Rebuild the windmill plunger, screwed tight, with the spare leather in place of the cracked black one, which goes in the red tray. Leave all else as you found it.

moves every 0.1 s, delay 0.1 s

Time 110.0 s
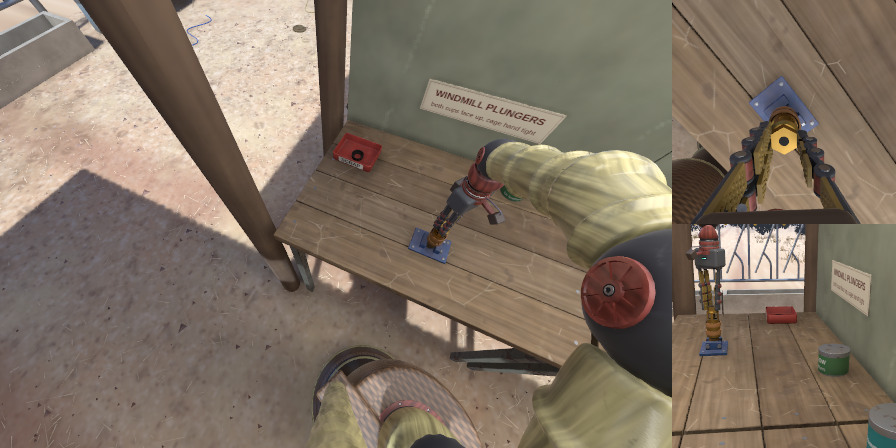C563 R584671338500600501592500540029e560544252

R500498499499562500500
R500498499499562500500
R500498499499563500500
R500498499499563500500
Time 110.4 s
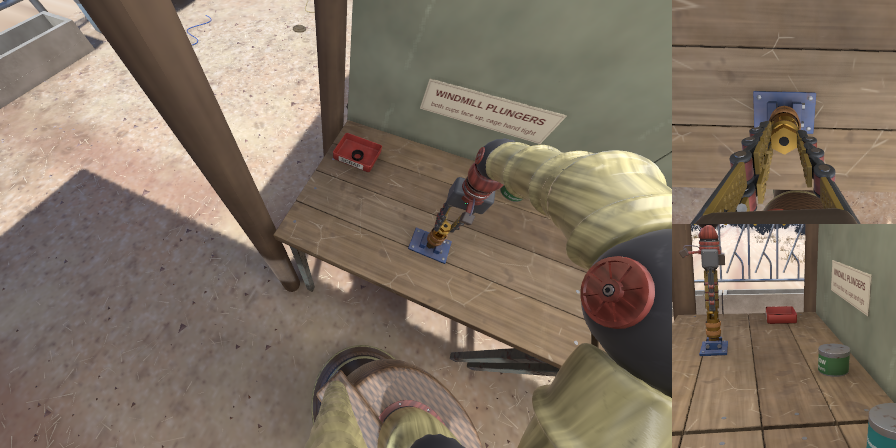C563 R584671338500600500590500455029e560544252

R500498499500562500500
R500498499500562500500
R500498499499562500500
R500498499499562500500
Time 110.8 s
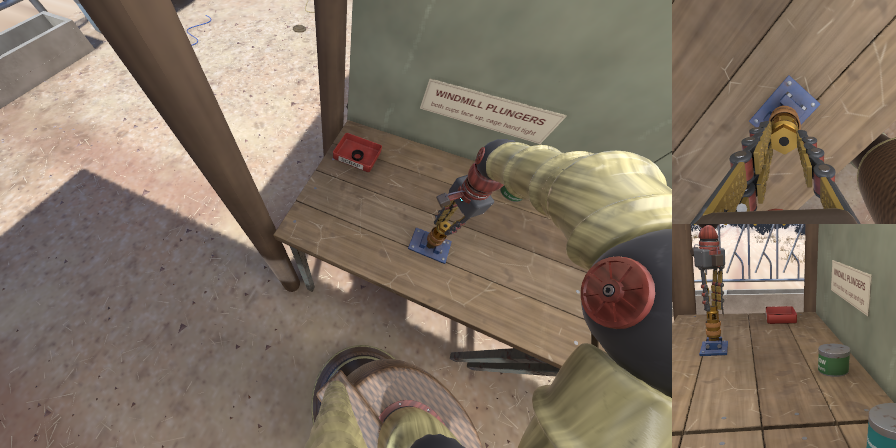C563 R584671338500600501523501403029e560544252

R500498499499562500500
R500498499499563500500
R500498499499563500500
R500498499499562500500
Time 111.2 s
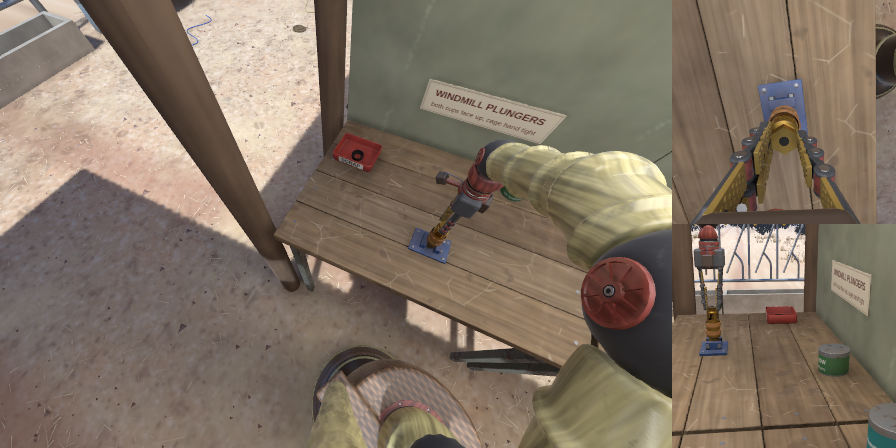C563 R584671338500600501440501420029e560544252

R500498499499562500500
R500498499499558500500
R500498499499538500500
R500498499499516501500
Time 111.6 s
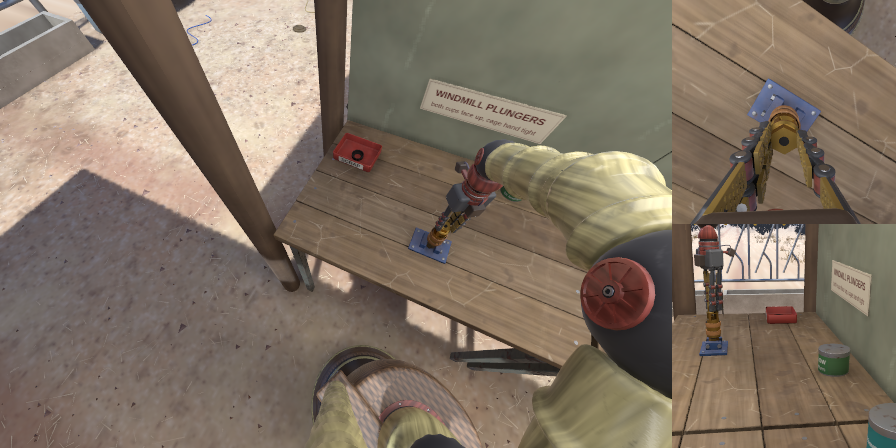C563 R584671338500600501400501492029e560544252

hold
hold
R500498499500500500514
hold
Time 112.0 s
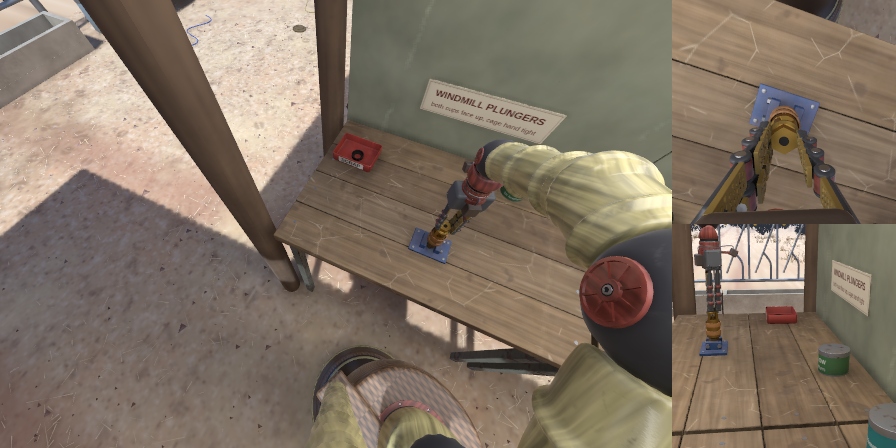C563 R584671338500600500400500507029e560544253

hold
hold
hold
hold
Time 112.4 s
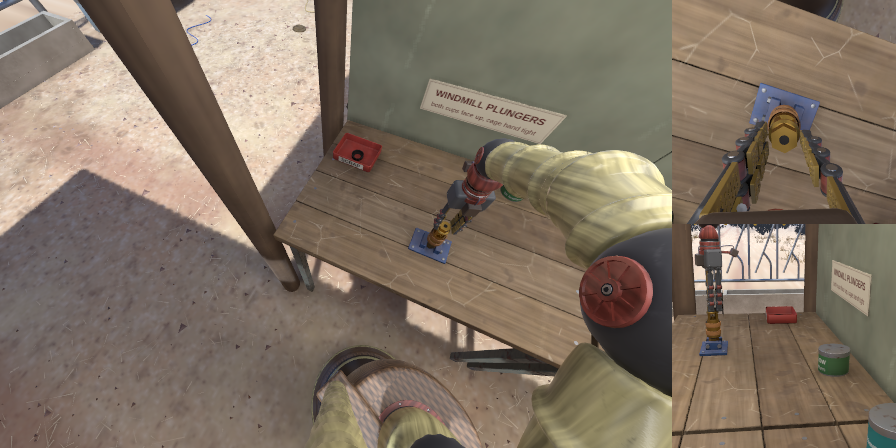C563 R584671338500600500400500507043e560544252

R499498497500496500500
R499498498500475500500
R500498498500453501500
R500499499500441501500
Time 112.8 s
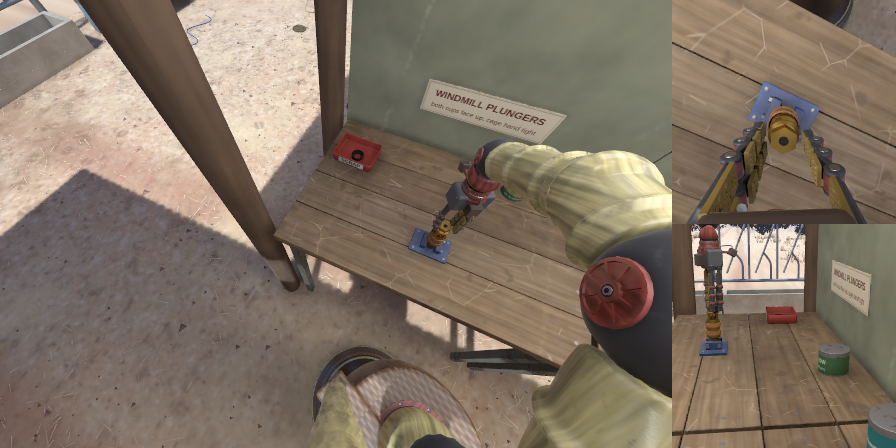C563 R584671337500600500401500485043e560544252

R500499498500438500500
R500498498501437500500
R500498498501438500500
R500498498500438500500
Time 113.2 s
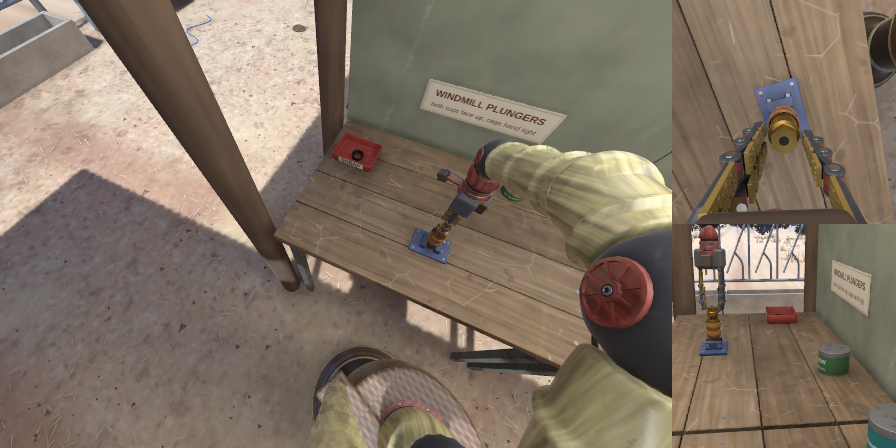C563 R584671337500600500448500415043e560544252

R500498499500438500500
R500498499500438501500
R500499499500438501500
R500499498500437500500
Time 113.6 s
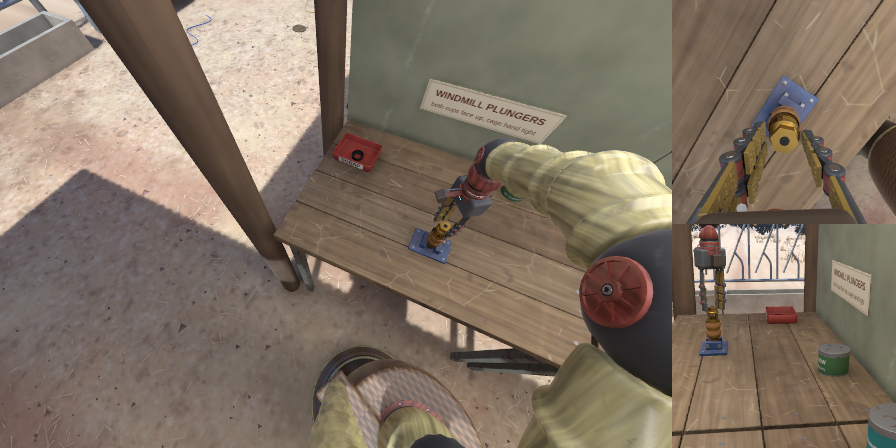C563 R584671337500600500541500409043e560545252

R500498498501437500500
R500498498501438500500
R500498498500438500500
R500498499500438500500
